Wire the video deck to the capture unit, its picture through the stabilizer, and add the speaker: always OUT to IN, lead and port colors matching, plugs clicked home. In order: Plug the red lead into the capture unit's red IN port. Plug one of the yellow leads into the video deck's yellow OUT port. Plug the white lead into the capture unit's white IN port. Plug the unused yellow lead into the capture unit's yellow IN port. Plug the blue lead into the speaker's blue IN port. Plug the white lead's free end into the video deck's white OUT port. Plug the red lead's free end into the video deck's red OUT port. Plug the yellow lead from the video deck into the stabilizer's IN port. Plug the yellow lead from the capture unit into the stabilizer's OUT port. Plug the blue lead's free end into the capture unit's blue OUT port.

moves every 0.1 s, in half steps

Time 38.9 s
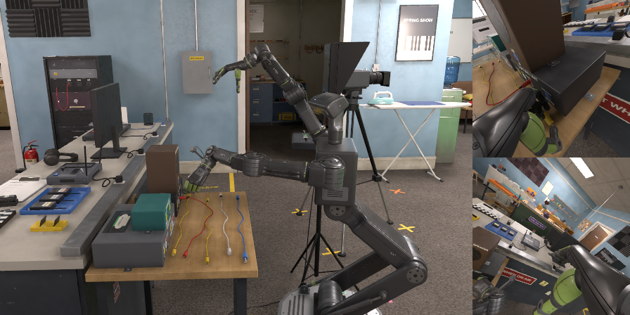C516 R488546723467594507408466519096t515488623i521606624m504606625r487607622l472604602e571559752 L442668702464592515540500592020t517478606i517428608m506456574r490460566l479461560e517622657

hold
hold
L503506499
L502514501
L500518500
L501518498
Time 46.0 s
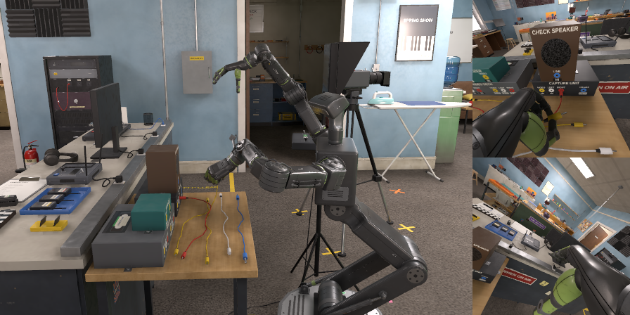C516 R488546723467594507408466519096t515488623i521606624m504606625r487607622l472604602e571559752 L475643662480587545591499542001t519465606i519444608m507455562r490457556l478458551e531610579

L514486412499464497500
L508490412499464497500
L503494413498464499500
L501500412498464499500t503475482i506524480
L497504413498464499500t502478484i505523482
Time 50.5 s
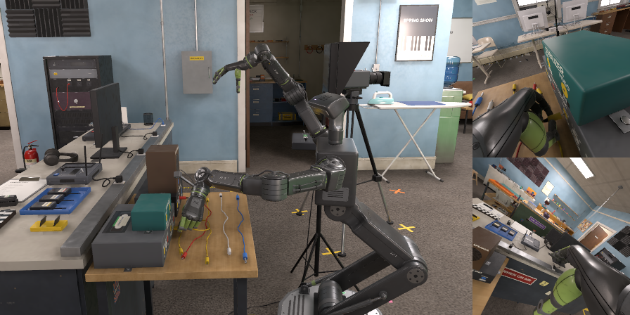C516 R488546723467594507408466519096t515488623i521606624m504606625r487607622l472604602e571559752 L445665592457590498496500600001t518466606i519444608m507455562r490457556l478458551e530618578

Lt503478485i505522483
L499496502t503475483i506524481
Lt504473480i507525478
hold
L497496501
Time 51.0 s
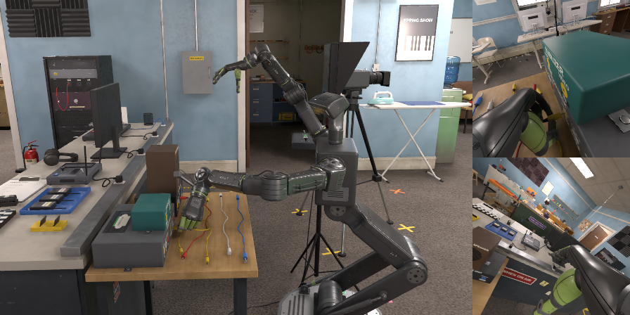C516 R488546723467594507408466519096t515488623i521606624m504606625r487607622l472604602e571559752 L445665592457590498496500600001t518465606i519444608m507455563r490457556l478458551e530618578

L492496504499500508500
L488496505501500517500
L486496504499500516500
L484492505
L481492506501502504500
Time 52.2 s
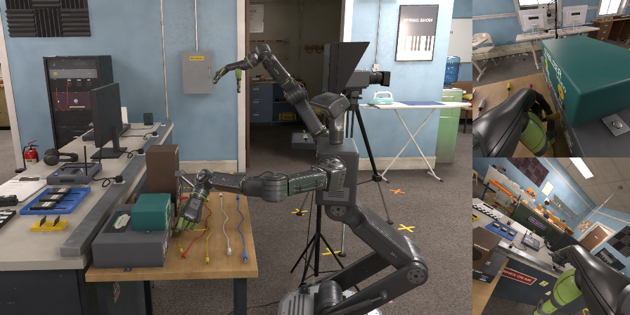C516 R489546723466594507408466519096t515488623i521606624m504606625r487607622l472604602e571559752 L442665592449586498496500600000t516464606i518443608m507455563r490457556l478458551e529620579

L503496503
L505496504
L505494504
L505494504
hold
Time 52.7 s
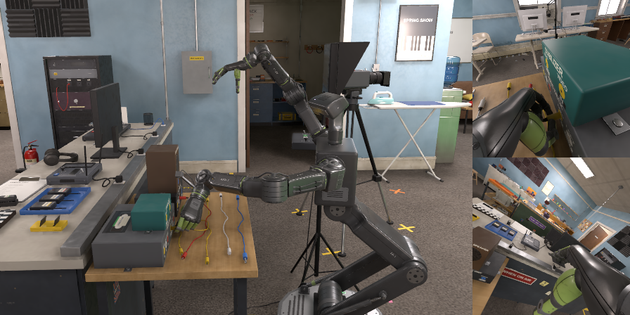C516 R487546723467594507408466519096t515488623i521606624m504606625r487607622l472604602e571559752 L442665592449586498496499600000t518464606i518443608m507455563r490457556l478458551e530620578

hold
Lt502480486i505521485
Lt501492496i502508496
Lt500501500i500499500
Lt500503500i500497500
Lt500505500i499496499
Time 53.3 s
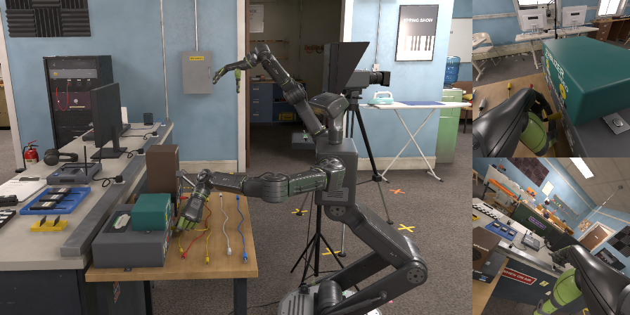C516 R488546723467594507408466519096t515488623i521606624m504606625r487607622l472604602e571559753 L442665592448586499496499600003t518466606i519441609m507455563r490457556l478458551e530620577

Lt499509500i498492499m500501505r500502504l500502504
Lt499505500m500501506r500501504l500501503
Li499496500m500500506r500502507l501502505
L502496501t500499500m499500506l500501503
L506484500i500501500m499501505r500500503l500500503
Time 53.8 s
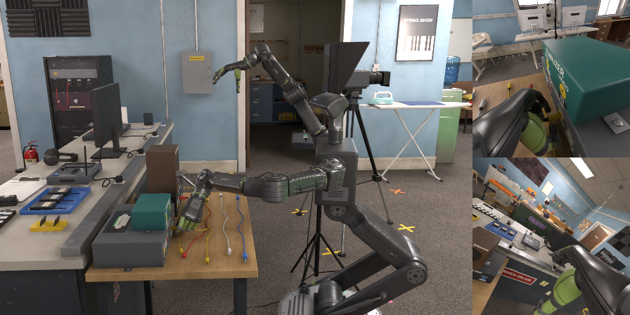C516 R488546723467594507408466519096t515488623i521606624m504606625r487607622l472604602e571559752 L442665592448586499496499600013t517473606i517433608m506456570r490460563l479460556e531620577

L512472502r500500502l500500502
L530470512m500500502r500500502e509484490
L547470524500502500500l500500502
L556472541500514500500r500500501
L557474556498528499500l501500501
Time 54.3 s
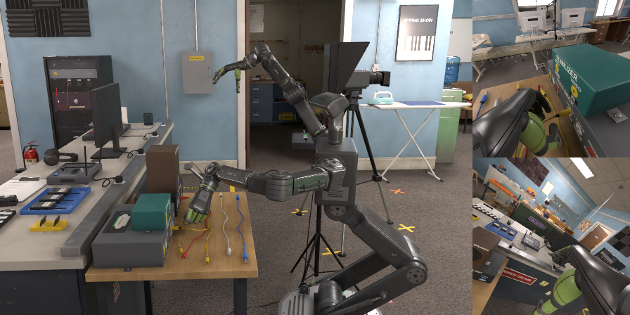C516 R488546723467594507408466519096t515488623i521606624m504606625r487607622l472604602e571559753 L451658597448586501501500600012t518472606i517434608m506457574r490460565l478460559e535617573

L553480570498536499500l501501501
L545482580500538500500
L540486584500538500500e505490497
L535488585500538500500e499490504
L530492588501538498500e493492508
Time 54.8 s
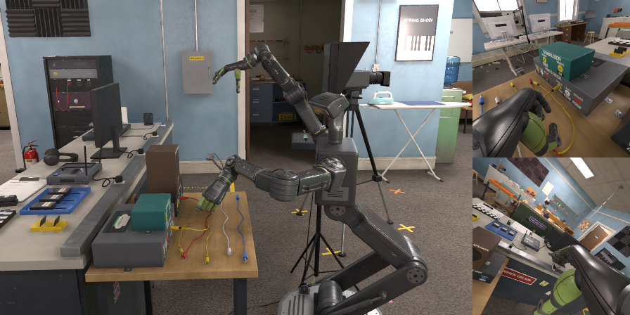C516 R488546723467594507408466519096t515488623i521606624m504606625r487607622l472604602e571559753 L463654618451586517535501594012t518472606i517434608m506457574r490460566l479461560e538615571

L528494587501538498500e490492511
L526496588498538499500
L524496588498538499500
L522498589500538500500
L521500591500538500500
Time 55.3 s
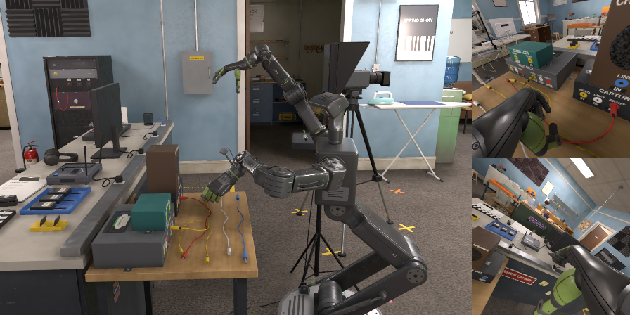C516 R488546723467594507408466519096t515488623i521606624m504606625r487607622l472604602e571559752 L470654643461586532565501576012t518472606i517434608m506457574r490460566l479461560e533614575

L519502590500538500500e478490529
L519502590500538500500
L517504590500536500500
L517508590501536498500
L515510589500538500500
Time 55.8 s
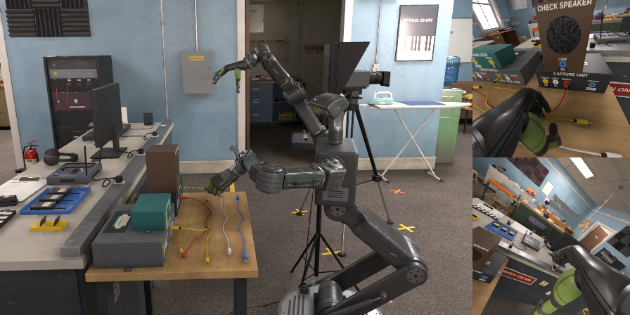C516 R488546723467594507408466519096t515488623i521606624m504606625r487607622l472604602e571560752 L475656668475587543587501549012t518472606i517434608m506457574r490460566l479461560e526613584

L513512588500538500500e475502538
L511516588500536500500e474502540
L512522586500536500500e476506543
L511530575500534500500
L508530559500528500500
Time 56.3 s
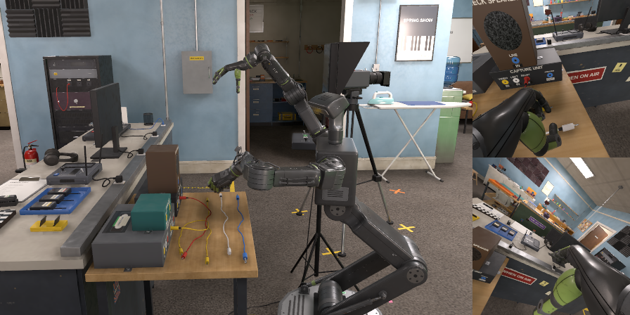C516 R488546723467594507408466519096t515488623i521606624m504606625r487607622l472604602e571559752 L479662691492587549599500516012t518472606i517434608m506457574r490460566l479461560e519615595

L506530540500518500500
L503530522
L503522509
L501510503
hold
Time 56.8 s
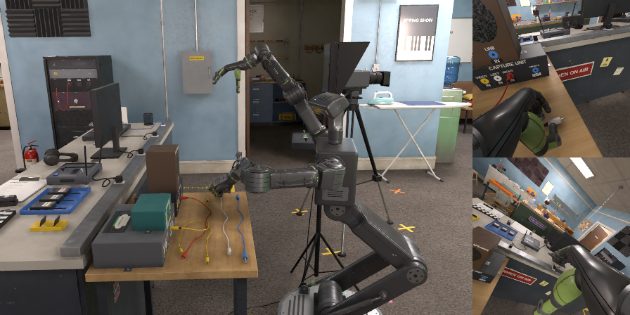C516 R488546723467594507408466519096t515488623i521606624m504606625r487607622l472604602e571559752 L480669697496587549600500508012t518472606i517434608m506457574r490460566l479461560e517619599

hold
hold
L503502499502500501500
L505508497
L504514499
L502516501
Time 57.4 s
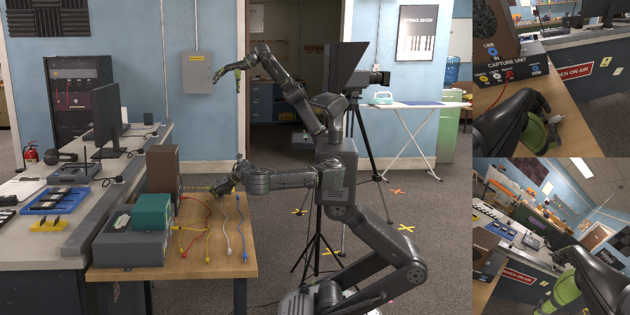C516 R488546723467594507408466519096t515488623i521606624m504606625r487607622l472604602e571559752 L480671697496586550600500508012t518472606i517434608m506457574r490460566l479461560e517621599

L502516501
L502512501
L502506501
hold
hold
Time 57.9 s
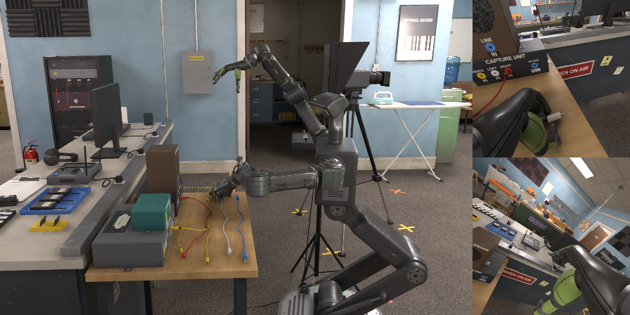C516 R488546723467594507408466519096t515488623i521606624m504606625r487607622l472604602e571559752 L480673697496586550600500508012t518472606i517434608m506457574r490460566l479461560e517623599

hold
hold
Lt500495500i501505500
hold
Li501505500
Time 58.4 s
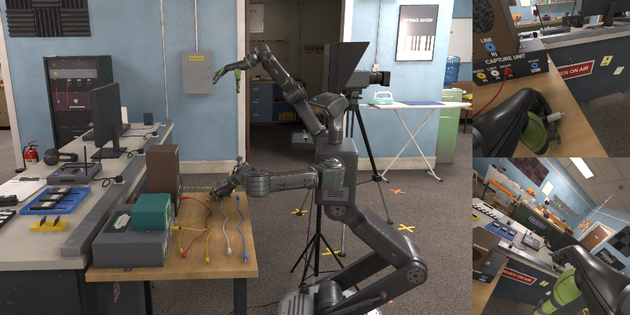C516 R488546723467594507408466519096t515488623i521606624m504606625r487607622l472604602e571559752 L480673697496586550600500508008t518470606i518437608m506457574r490460566l479461560e517623599

Li500505500
Li500505500
Lt499498500i500505500
Li501502499
Lt501487493i503513492m500500498r500500498l500500498
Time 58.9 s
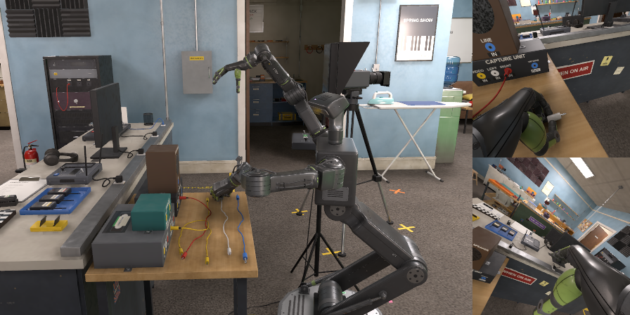C516 R488546723467594507408466519096t515488623i521606624m504606625r487607622l472604602e571559752 L480673697496586550600500508002t518467606i519442608m506457574r490460566l479461560e517623599

Lt503476485i505522484m500500497r500500497l500500497
Lt504473481i506525480m500500497l501500497
L502496501t504473481m500500497r500500497l501499497
L502490501m500500497r500500497
L502478501500498500500t503474482m500500497l500500498e501484498
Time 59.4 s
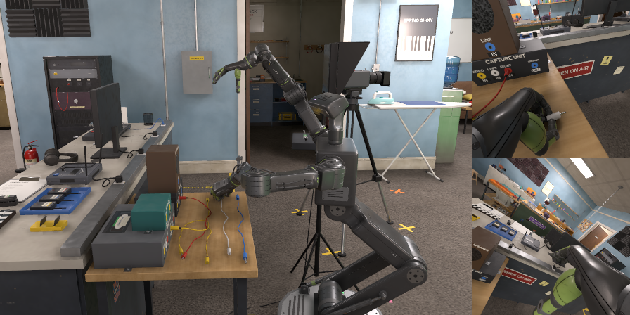C516 R488546723467594507408466519096t515488623i521606624m504606625r487607622l472604602e571559752 L480673697496587550600500508000t518464605i519443608m506457569r491460561l479460555e517622599

L503462499502492501500t503478485i505522484m500500497r500500497l500500498e501472504
L501450496503482499500t502482488i504519487m500500497l500500498e499470508
L501444492504472495500t501486492i503515491m500500497r499499497l500499498
L498440487506466494500t501488493i503514492m500500497r499499497l500499498
L495444482506464494500m500500497l500499498
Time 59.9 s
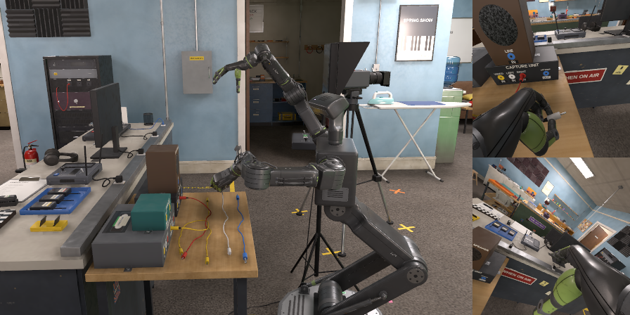C516 R488546723467594507408466519096t515488623i521606624m504606625r487607622l472604602e571560752 L480662695490585551597497524000t518464606i519443608m506456565r490459558l479460553e517615601

L491448476504464493500
L487452468504464493500i503513492m500498499r500498499l500499499
L483458461506464494500
L481466456506464494500e506478496
L477474455504464495500
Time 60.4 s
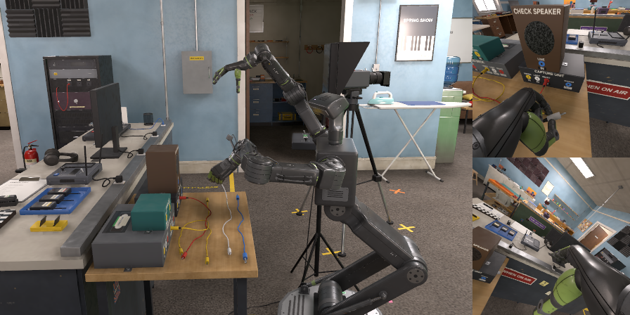C516 R488546723467594507408466519096t515488623i521606624m504606625r487607622l472604602e571559752 L475649685476583550581488558001t518465606i518443608m506455562r490457555l478458551e518609601

L476482452504462495500
L474492451504462493500
L469498452504462493500
L466506455504464493500
L466512457506464494500
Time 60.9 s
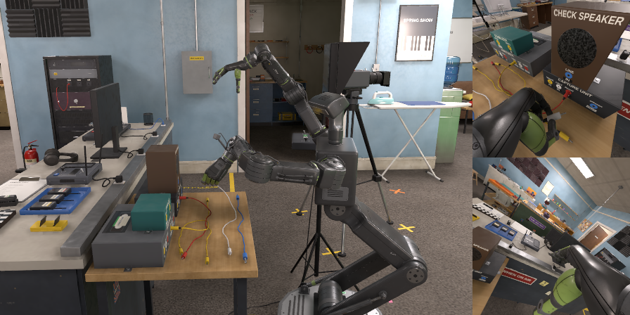C516 R488546723467594507408466519096t515488623i521606624m504606625r487607622l472604602e571559753 L466647672465583543555481581001t518465606i518443608m506455562r490457555l478458551e519609600

L466518462506464496500
L467526466504462495500e493508515
L465530472504464493500e491508520
L464532476506464494500
L464536480506462496500
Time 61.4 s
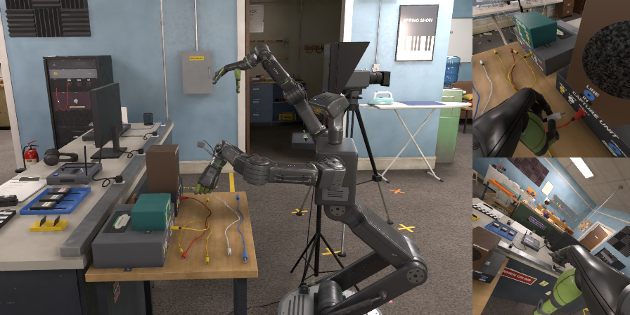C516 R488546723467594507408466519096t515488623i521606624m504606625r487607622l472604602e571559752 L455655663457584534522474594001t518465606i518443608m506455562r490457555l478458551e517613604

L466540487504464495500
L469540492504468495500
L476532496503480497500
L484522499501490498500
L492508499500496500500
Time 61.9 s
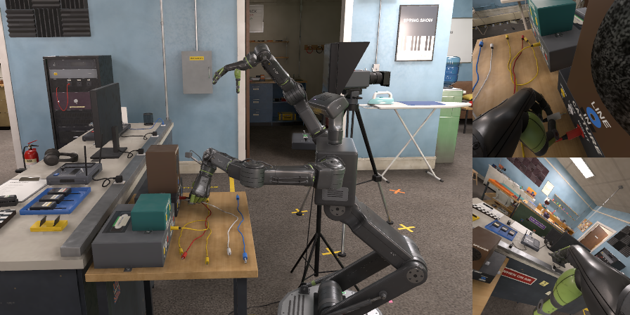C516 R488546723467594507408466519096t515488623i521606624m504606625r487607622l472604602e571559752 L447665660453585525498471596001t518465606i518443608m506455562r490457555l478458551e514618612

hold
hold
L494496498500500500500
L489496494501500498500
L489498496
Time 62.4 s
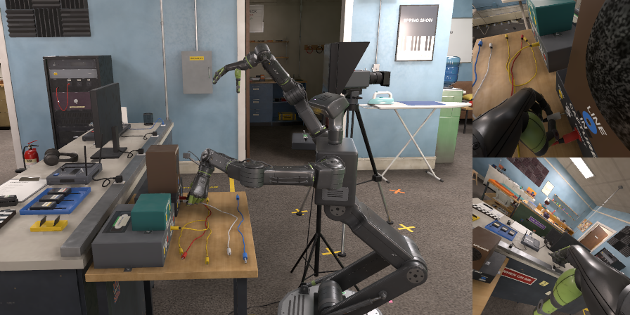C516 R488546723467594507408466519096t515488623i521606624m504606625r487607622l472604602e571559752 L445665659454585525498470595001t518465606i518443608m506455562r490457555l478458551e513618612

L490498499
L494496500
L496496501
hold
L497498501t503484491i504516490
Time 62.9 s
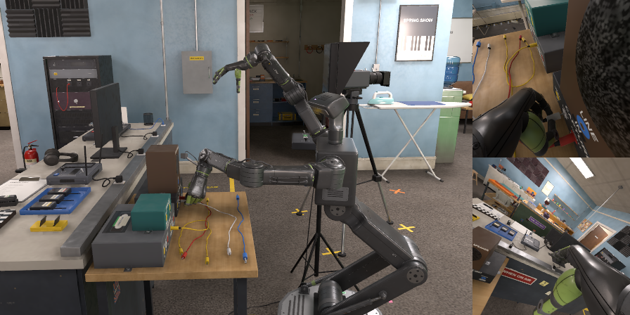C516 R488546723466594507408466519096t515488623i521606624m504606625r487607622l472604602e571559752 L443665659454585525498470595001t517465606i518443608m506455562r490457555l478458551e513618614

L496498501t503482489i504518488
Lt504479486i505520485
Lt504477484i505523483
Lt505474482i506525481
Lt505473480i507525479
